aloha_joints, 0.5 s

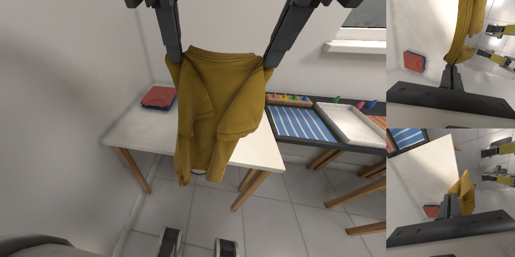R joints 146 28 -101 103 -53 90 -17, 357 -70 379, 26 2 -96, -96 2 -26, 4. L joints 137 31 -92 105 121 -96 -16, 360 86 377, 26 -2 -96, -96 1 -26, 3. Torso joints 302. Base. Camera 121 14 438, 70 12 -70, 17 -99 0
[2.398, 0.546, -1.603, 1.826, 2.106, -1.680, -0.278, 0.03, 2.540, 0.487, -1.765, 1.805, -0.932, 1.562, -0.292, 0.04, 0.302, 0.000, 0.000, 0.000]

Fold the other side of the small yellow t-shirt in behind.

[2.321, 0.567, -1.640, 1.897, 2.070, -1.617, -0.253, 0.00, 2.470, 0.500, -1.803, 1.877, -0.966, 1.491, -0.265, 0.06, 0.302, 0.000, 0.000, 0.000]
